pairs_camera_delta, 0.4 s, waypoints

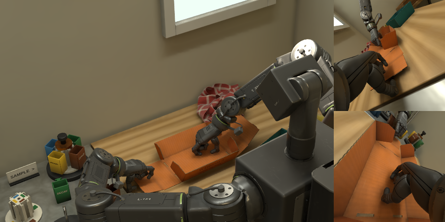R 133 149 1861, 4 82 57, -98 15 -14, 16, tips 13 20 90, 14 60 91, 5 36 62, -8 33 55, -18 32 50. L -77 232 1743, 23 72 65, -78 54 -33, 27, tips 13 -12 90, 13 -67 91, 5 -36 62, -8 -33 56, -18 -33 50. Base. Camera 1186, -5 -82 -57

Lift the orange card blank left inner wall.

R: position x=+1 y=+10 z=+7 rotation rx=-0.1 ry=+0.3 rz=-0.4 grip=+10 thumb thumb_x=+2 thumb_y=-4 thumb_z=+3 index index_x=-2 index_y=+11 index_z=+5 middle middle_x=+0 middle_y=+0 middle_z=+0 ring ring_x=+0 ring_y=+0 ring_z=+0 little little_x=+0 little_y=+0 little_z=+0 | L: position x=+19 y=-11 z=+9 rotation rx=+0.6 ry=+0.2 rz=-0.4 grip=+1 thumb thumb_x=+0 thumb_y=+1 thumb_z=+0 index index_x=+0 index_y=+1 index_z=+0 middle middle_x=+0 middle_y=+0 middle_z=+0 ring ring_x=+0 ring_y=+0 ring_z=+0 little little_x=+0 little_y=+0 little_z=+0 | base forward=+0 left=+0 turn_left=+0.0
